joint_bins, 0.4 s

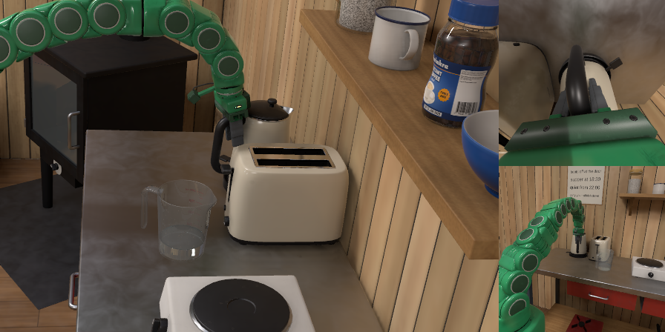R joints 17 17 -11 9 15 27 -14, 857 3 148, 20 4 -98, -25 97 -1, 28. Camera 530 -1704 968, 19 87 -46, 98 -16 10

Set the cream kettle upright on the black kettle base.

128 128 128 128 128 128 128 0
